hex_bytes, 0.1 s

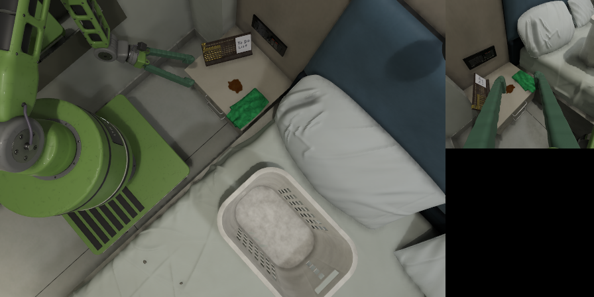R -150 1074 444, 83 56 -4, 2 -11 -99, 81. Camera 1798, -1 99 12, 100 1 0

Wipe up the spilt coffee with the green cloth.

7D97E992680F7D88467EC
